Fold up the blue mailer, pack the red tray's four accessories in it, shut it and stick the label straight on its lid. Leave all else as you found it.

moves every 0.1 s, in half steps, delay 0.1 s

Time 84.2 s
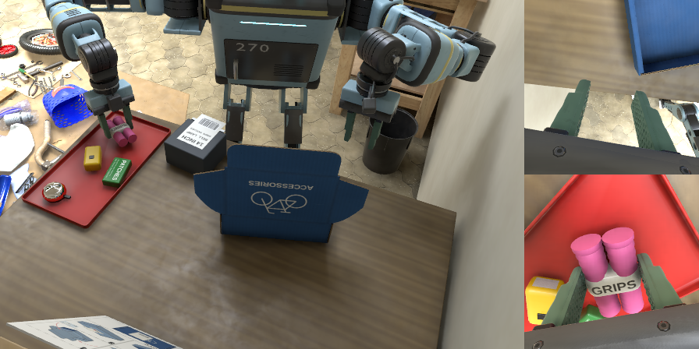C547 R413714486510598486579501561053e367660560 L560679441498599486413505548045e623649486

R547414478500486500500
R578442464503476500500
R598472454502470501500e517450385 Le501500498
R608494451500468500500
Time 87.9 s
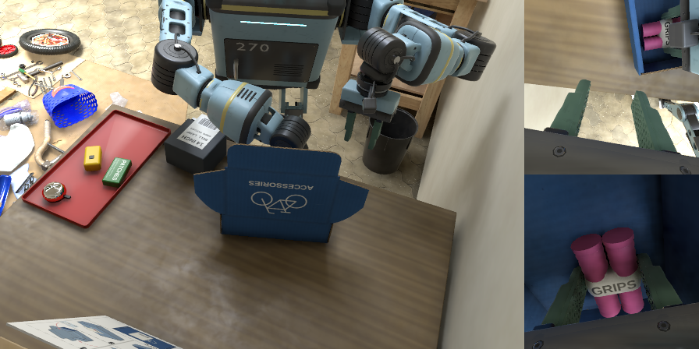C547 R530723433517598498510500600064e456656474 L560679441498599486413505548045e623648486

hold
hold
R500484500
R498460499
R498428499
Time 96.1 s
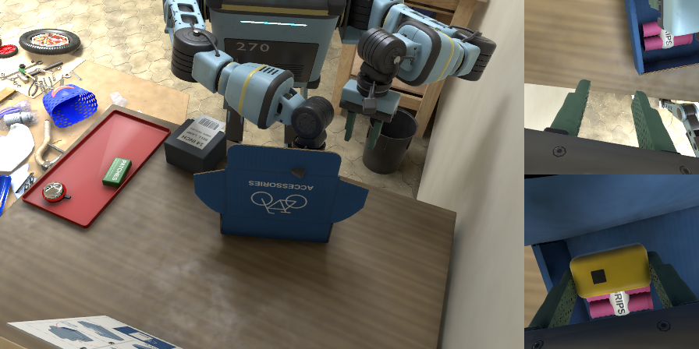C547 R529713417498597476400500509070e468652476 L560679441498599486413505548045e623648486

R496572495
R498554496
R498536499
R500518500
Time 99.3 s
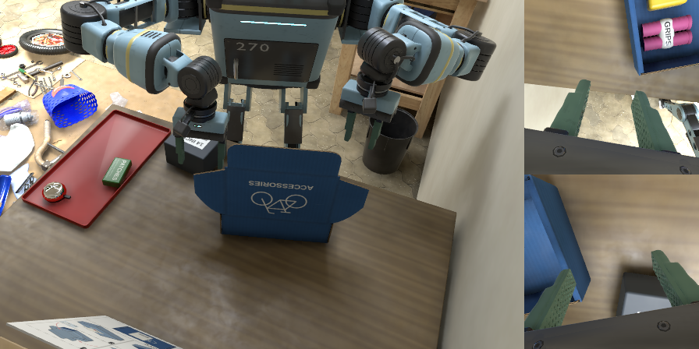C547 R463698443498599486401501516081e399644494 L560679441498599486413505548045e624648486

R387504542514506498500
R389504544514508498500e431510568
R392504543514510498500e439510570
R400504539514508498500e449512564
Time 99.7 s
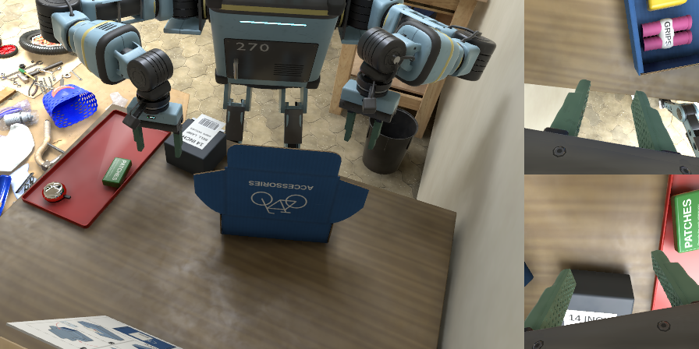C547 R438699453500600496402501522081e383647510 L560679441498599486413505548045e624648486

R411504535514506498500e460512555
R427504527511506498500e470510545
R443504522507506500500e481508535
R463500515504504501500e487504520
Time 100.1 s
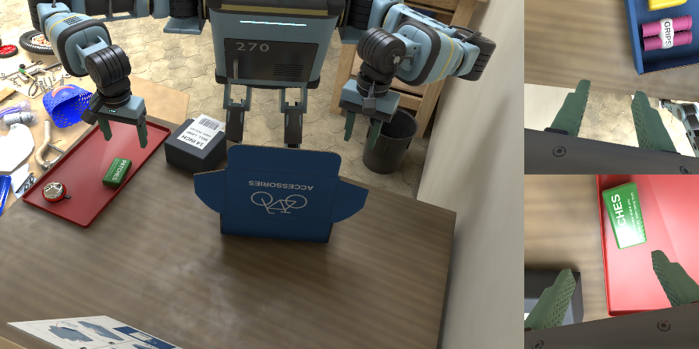C547 R421700460502600504403501526081e376649521 L560679441498599486413505548045e624648486

R482500507e496500509
hold
hold
hold
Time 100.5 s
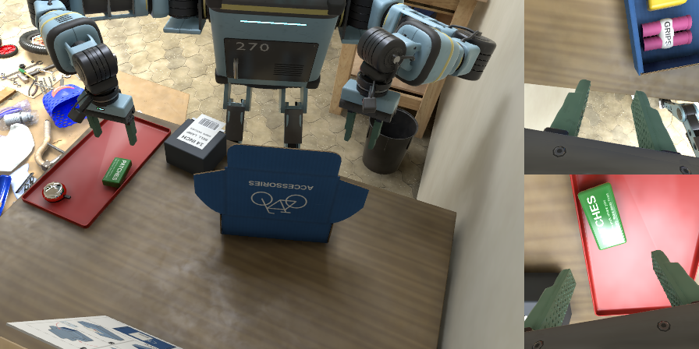C547 R419700461502600505404500527081e376649522 L560679441498599486413505548045e624648486

R497516488506496499493
R495536476511492498500
R494554468515492497492
R494564465515492497500
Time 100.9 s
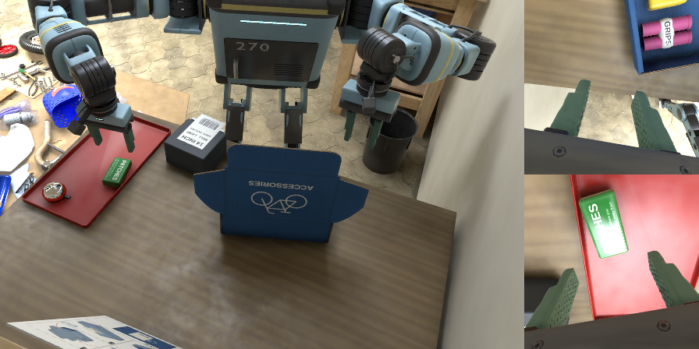C547 R418707456503599512403500523068e379651516 L560679441498599486413505548045e624648486

R495562476510492497494
R497554490
R498544499
R500532500
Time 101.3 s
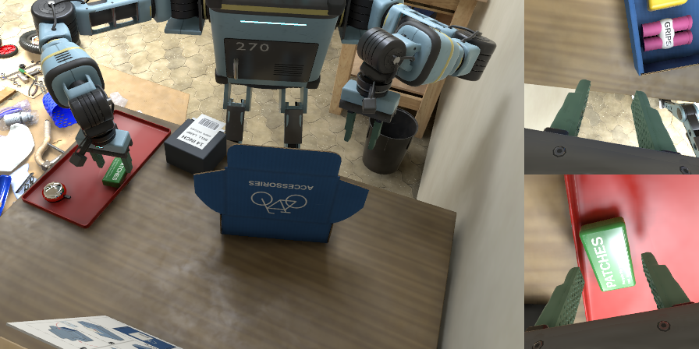C547 R417719453504598517402500519062e381655512 L560679441498599486413505548045e624648486

R500518500
hold
R500504500500500500492
hold
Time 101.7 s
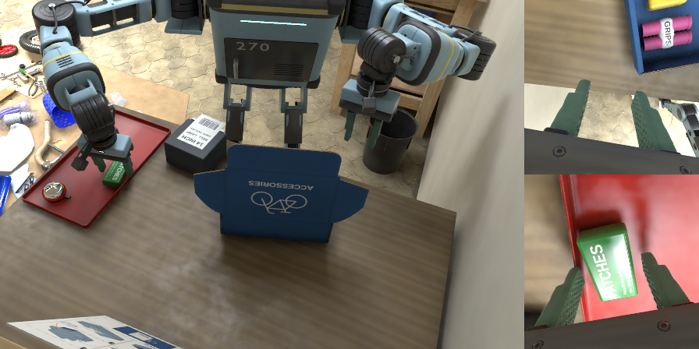C547 R418721453504599516402501519054e381656512 L560679441498599486413505548045e624648486

R500504500500500503492
R497504500500500503492
R497504500502500501492
R497504500502502501492
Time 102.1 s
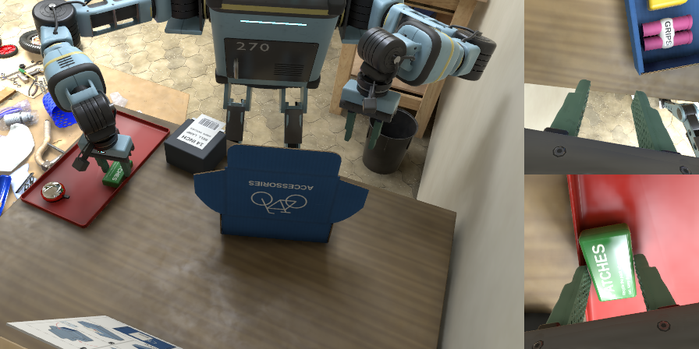C547 R418721453504599517402500519045e381656512 L560679441498599486413505548045e624648486

hold
R499504502500500500492
hold
hold
R499478502e500484500
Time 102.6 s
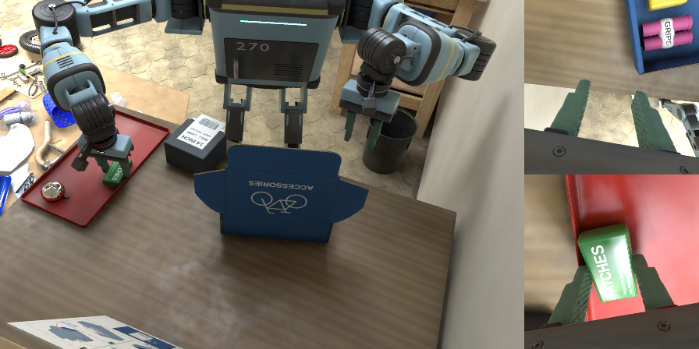C547 R418721453504599517402500520045e381656512 L560679441498599486413505548045e624648486

R500448500
R507414498499504502500
R520400497502514501500
R553418490500534500500
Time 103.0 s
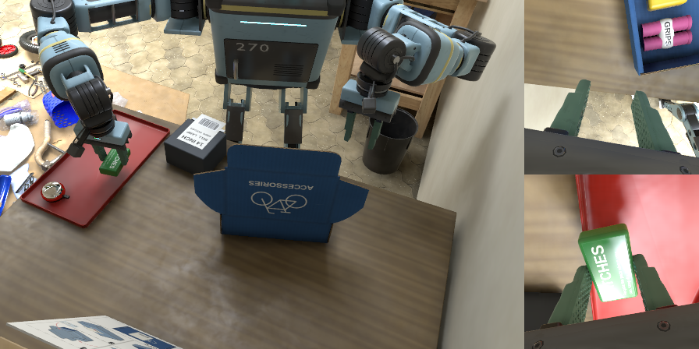C547 R421702452505599516404500527045e381650512 L560679441498599486413505548045e623648486

R585450484500552500500e527470465
R600476481500562500500
R603492480500564500500
R606502480498566499500
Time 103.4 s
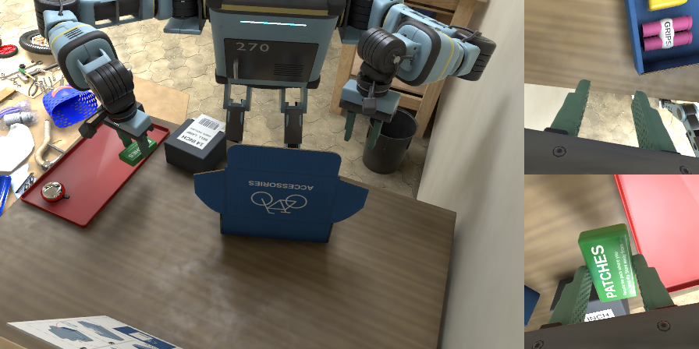C547 R440697449510599513422499563045e389645503 L560679441498599486413505548045e623648486

R607502481498566499500
R610502481500564497500e550488455
R614502479498560499500e558482454
R615500477500554500500e566484453
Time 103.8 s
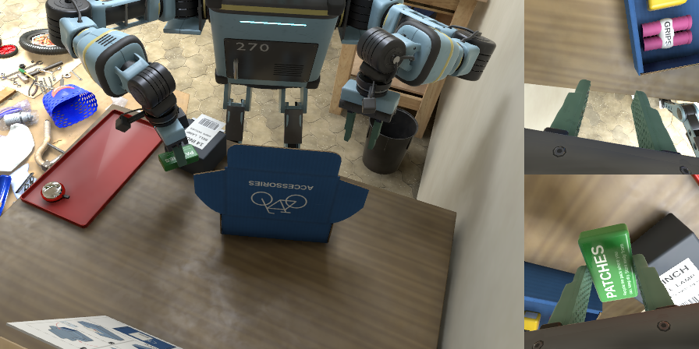C547 R465698444516599507460500592045e400643493 L560679441498599486413505548045e623648486

R615500477500550500500e576486453
R614500479498544499500e580490455
R614500479498538499500e586490460
R609508480498536499500
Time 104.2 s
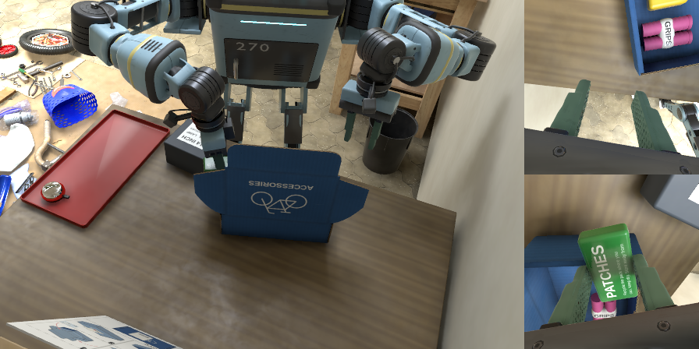C547 R493698438517599501497500600045e418640483 L560679441498599486413505548045e623648486

R596522483498532499500
R558550489500520500500
R521574496
R503582500
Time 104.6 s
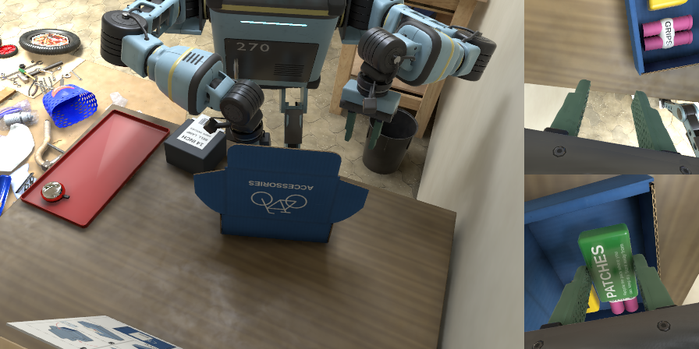C547 R504708436517599499509500600045e430645478 L560679441498599486413505548045e623648486

R500574500498500499500
R499556502
R499536502e501512498
R498518499
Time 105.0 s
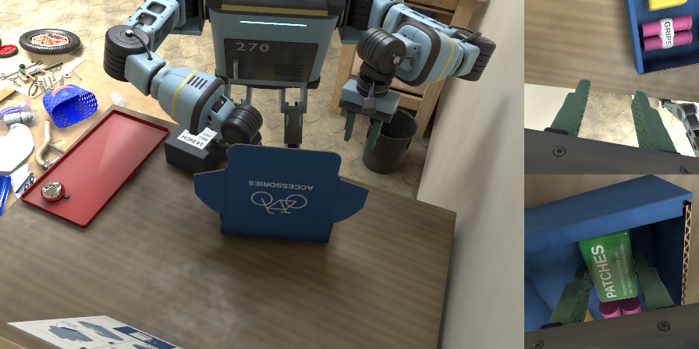C547 R504721436517598498509501600045e431651477 L560679441498599486413505548045e623648486

R498506499
hold
hold
R500500500
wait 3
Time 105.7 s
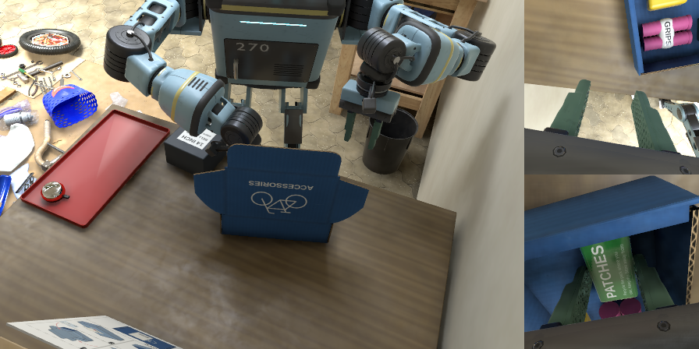C547 R504721436517598498509501600045e431651477 L560679441498599486413505548045e623648486

R498500499500500500511
hold
hold
hold
R500492500
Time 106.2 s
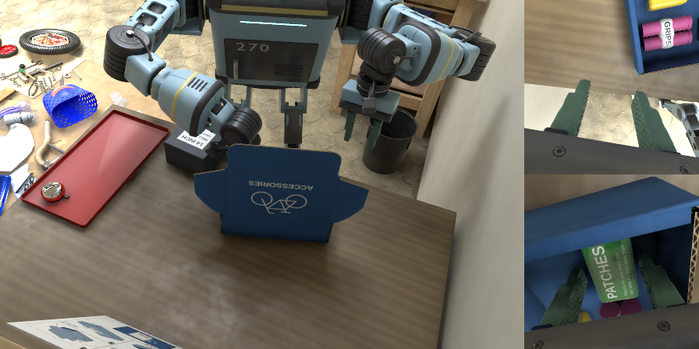C547 R504721436517598498509501600056e431651477 L560679441498599486413505548045e623648486

R500470500
R500442500
R500416500
R484410501502498501500
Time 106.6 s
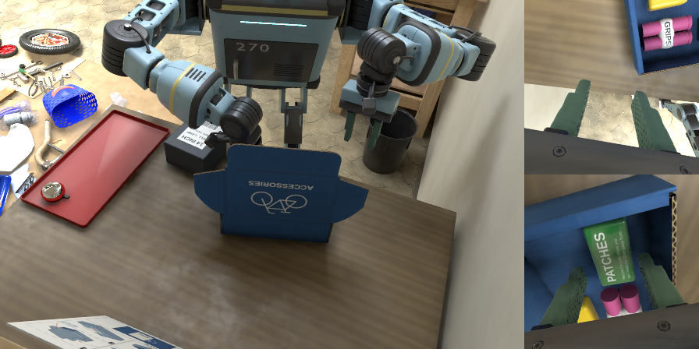C547 R504706436517598498509501600056e430645478 L560679441498599486413505548045e623648486

R446432504500492503500
R411460505499488504500
R392482506498486506500e425484533
R390494506500484507500
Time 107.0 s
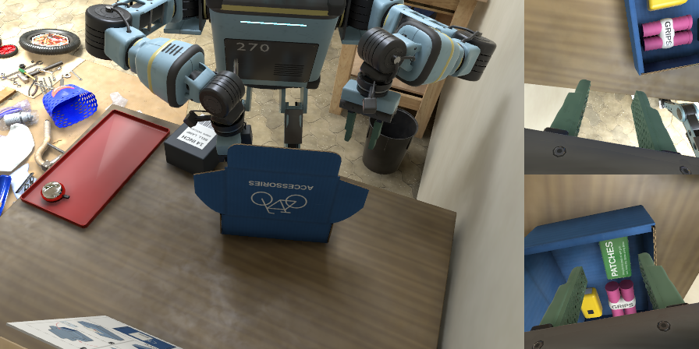C547 R487699437514599498501502600056e417640484 L560679441498599486413505548045e624648486

R388498505500482507500
R388500505500482507505
R386498504500482507500
R389500504498480509506
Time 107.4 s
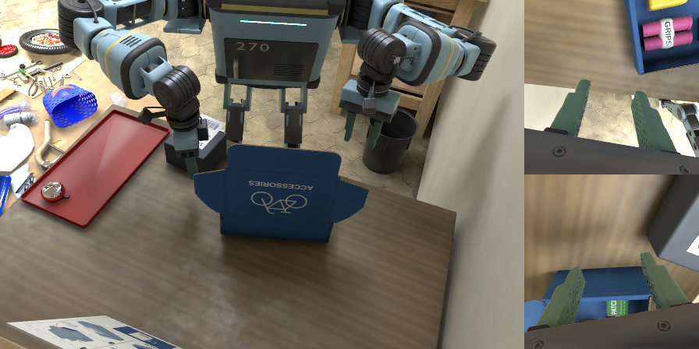C547 R462698439510600499487502599061e401641493 L560679441498599486413505548045e624648486

R390500502498480509500e446504544
R389502501498480509506e449502547
R386502501498480509500e453506545
R388504502498478509506e458506546
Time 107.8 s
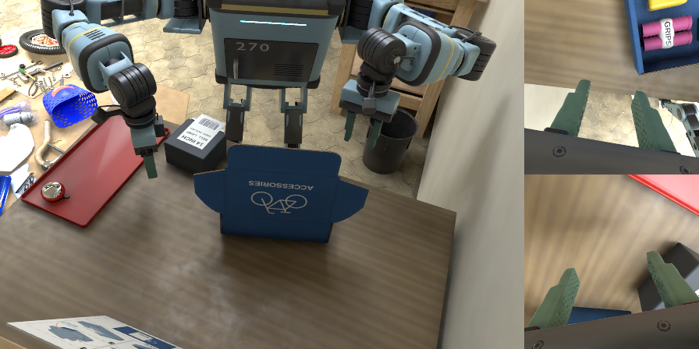C547 R434698439503600498470503595077e390642503 L560678441498599486413505548045e624648486

R389504501498478509500
R390504502498478509506
R392500500498480509500
R396504501498482509504
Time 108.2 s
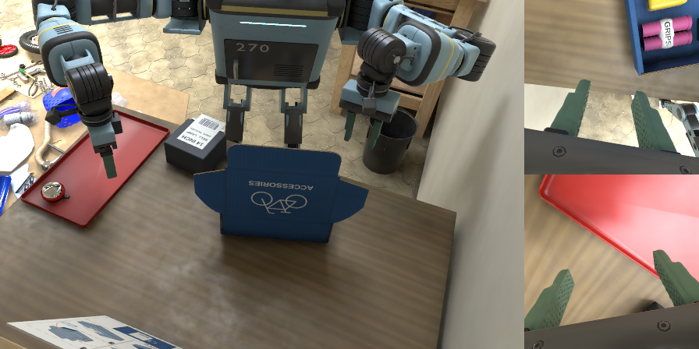C547 R410699440497600497455502589088e382645512 L560679441498599486413505548045e623648486

R410504502500482507500
R426502501500484507500
R443500499498488506500e491500516
R460500500498492503500e494494511
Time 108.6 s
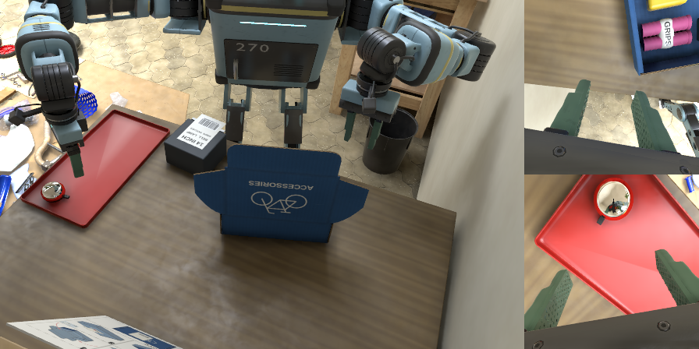C547 R394699440493600495445500584088e379646517 L560679441498599486413505548045e623648486

R480500500e496500505
R496500499500500500503e499504502
Re501498498
hold
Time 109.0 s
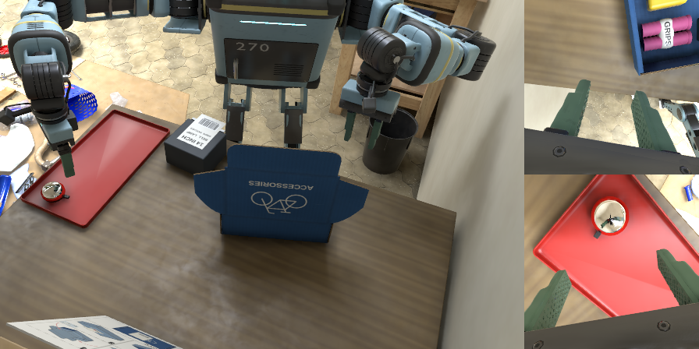C547 R393700440493600495445501583091e378646518 L560679441498599486413505548045e624648486

hold
hold
R488518493498502506492
R473538487493504512500
R463558482489506517492
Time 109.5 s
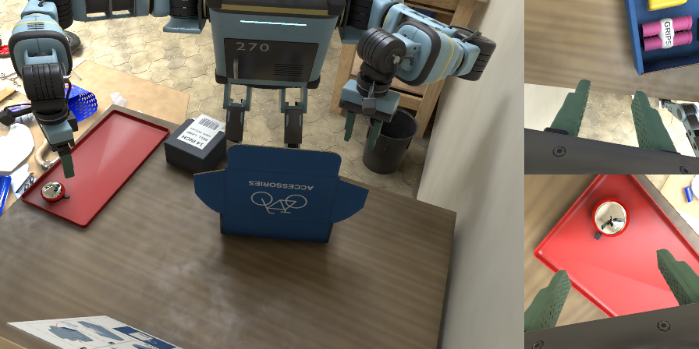C547 R390704439489599493446500584083e378647518 L560679441498599486413505548045e624648486

R460566480487506517492
R471566485492504511492
R486558495496502505495
R497548498
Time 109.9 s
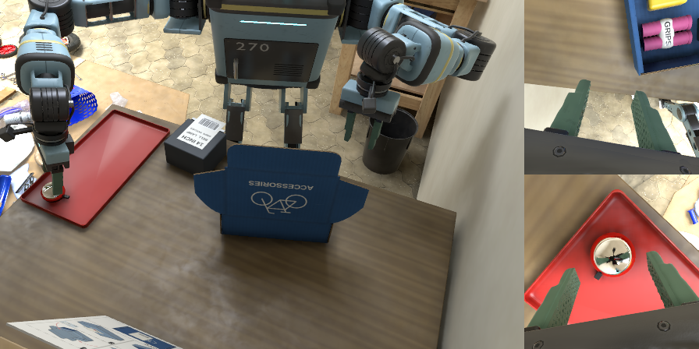C547 R384718436480597488449500586070e378652517 L560679441498599486413505548045e624648486

R500536500
R502518501
R502506501
hold
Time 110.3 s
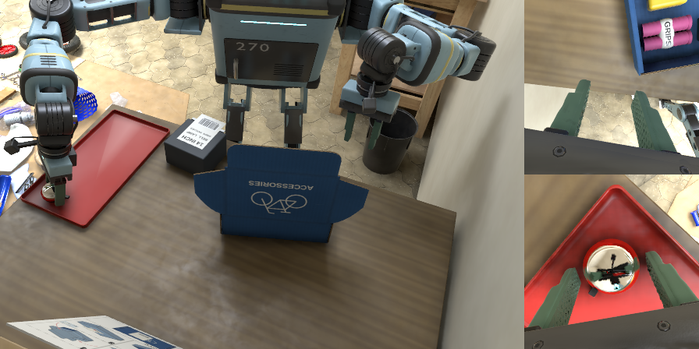C547 R384723436479597487449500586070e378654516 L560679441498599486413505548045e624648486

R500500500500500500492
hold
R500498500500500500492
hold
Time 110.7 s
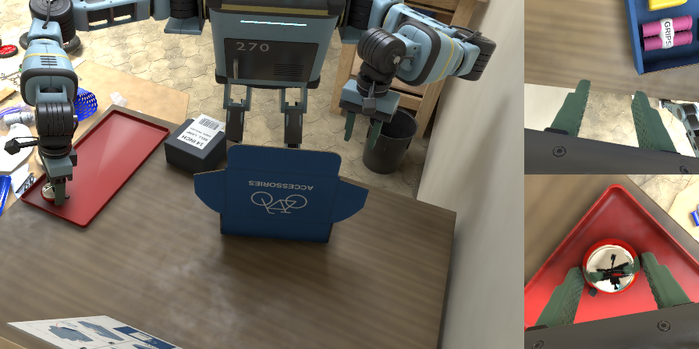C547 R384723436479597487449500586055e378654516 L560679441498599486413505548045e624648486

R501500498500500500492
hold
hold
hold
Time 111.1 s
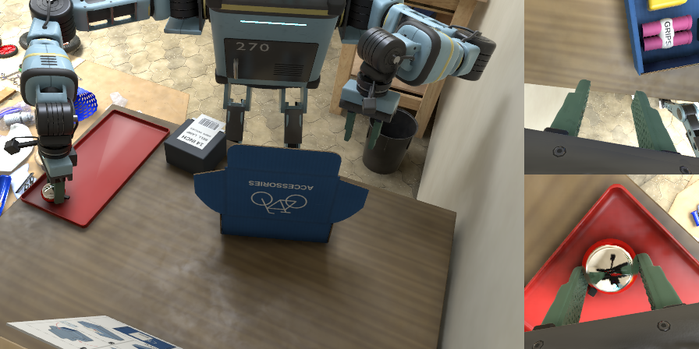C547 R384723436479597487449500586053e379654516 L560679441498599486413505548045e624648486

R500476500500500500492
R500446500
R504416501e497466508
R514400501500498500500
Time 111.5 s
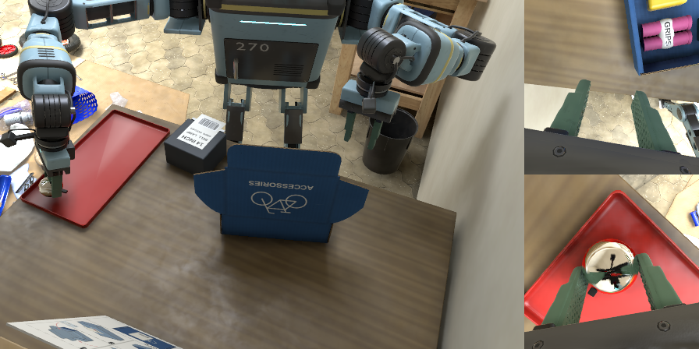C547 R384712436480597487449501586053e378650517 L560679441498599486413505548045e624648486

R546412502502490501500
R578438504502480501500
R600468504500476500500
R612488505500474500500
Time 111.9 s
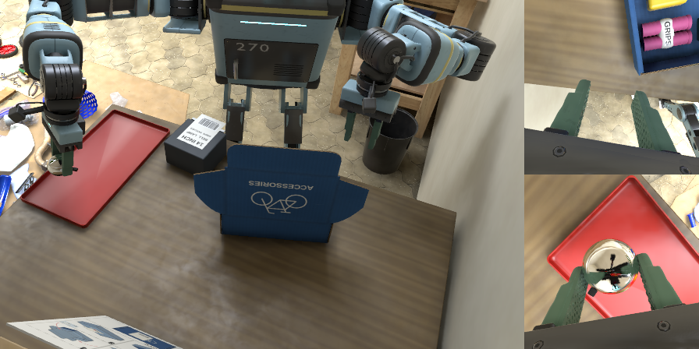C547 R403697436481597484436500577053e380645516 L560679441498599486413505548045e623648486

R614500506500472500500e522484471
R615502504500472500500
R615500504501474498500
R614502506501474498500
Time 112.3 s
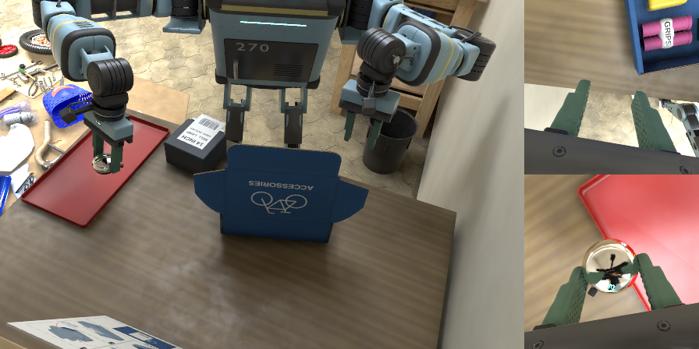C547 R425697437484597481423500564053e386642508 L560679441498599486413505548045e623648486

R614502506500472500500
R615502504500472500500e548484454
R616500500500474497500e554484453
R614500496500474497500e564488448
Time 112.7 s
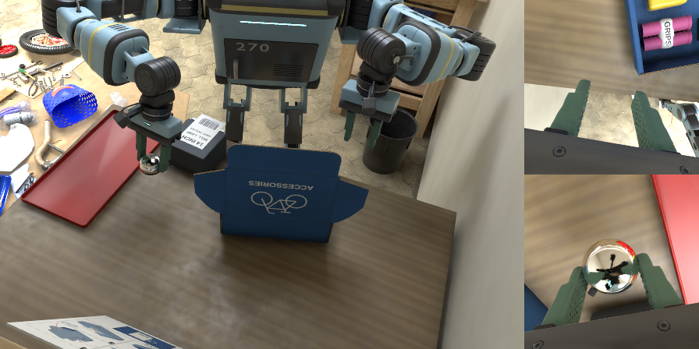C547 R451698438488597478412500547053e396639497 L560679441498599486413505548045e623648486

R612500488500474500500
R613500478500474500500
R610502468500476500500
R606500460500478500500
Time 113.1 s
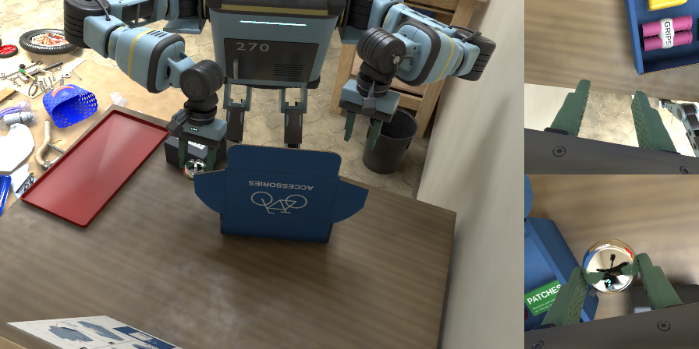C547 R476698433493597477404500529053e414638485 L560679441498599486413505548045e623648486

R604500456498478499500
R602502455498478499500
R589518459498480499500e588510474
R569538465498484499500e569520482
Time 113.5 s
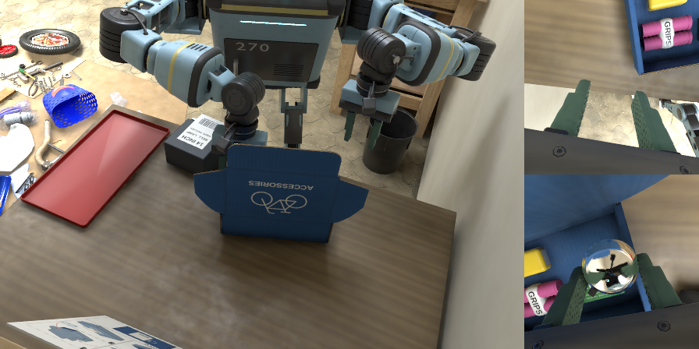C547 R498699424497597476401500513053e434641478 L560679441498599486413505548045e623648486

R535560477
R510576487
R497578490
R496570495
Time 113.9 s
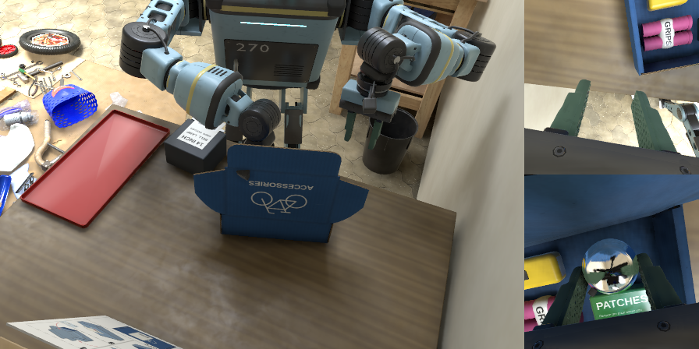C547 R502717420498597476400500510053e440649475 L560679441498599486413505548045e623648486

R500554497
R498536499
R498518499
hold
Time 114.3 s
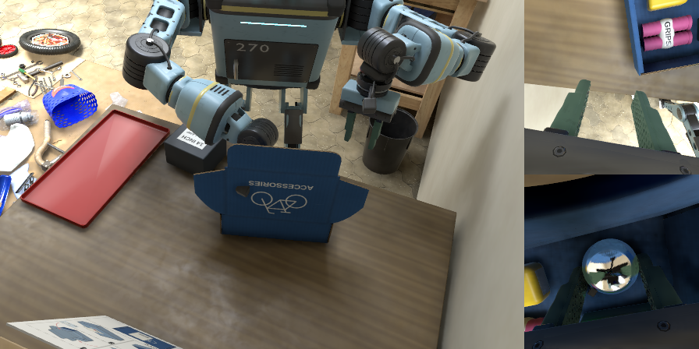C547 R502723419498597476400500510053e441654475 L560679441498599486413505548045e623648486

hold
hold
R500500500
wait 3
R498500499500500500511
hold
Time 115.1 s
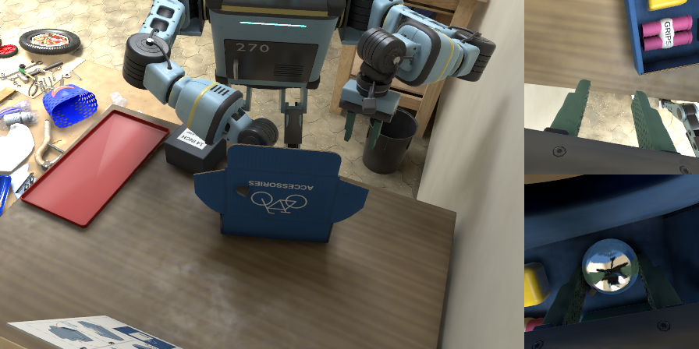C547 R502723419498597475400500510057e441654475 L560679441498599486413505548045e623649486

hold
hold
R502492501
R501468506
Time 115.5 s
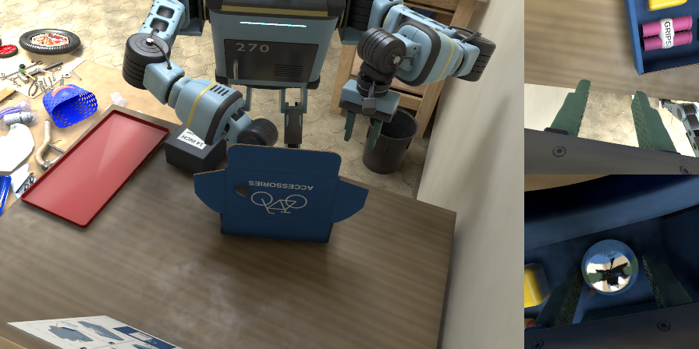C547 R502722419498597476400500510064e441654475 L560679441498599486413505548045e623648486

R500440507
R500418510
R497406513503506500497
R488404516505520496500
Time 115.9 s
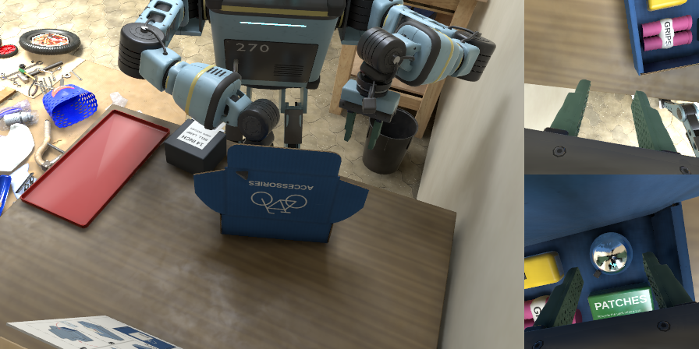C547 R502703422498597477401501514061e439645476 L560679441498599486413505548045e623648486

R475414516507538490496
R465430516511552486500
R461442515514560485496 L498496493500508500500
R461444515514562485500 L497486475499526504500
